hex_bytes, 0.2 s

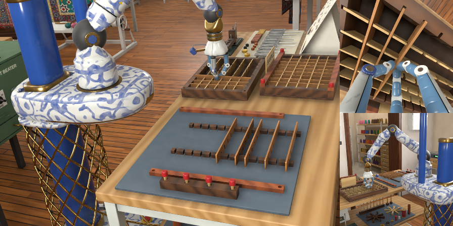R 118 627 1583, 0 100 -3, 40 2 92, 0, tips 0 -11 146, 6 4 145, -5 4 146. Base. Camera 671, -5 44 90, 99 12 0

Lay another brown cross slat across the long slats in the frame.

80181C7EF800800800FFF80078B83487484184177D84E84E800800800
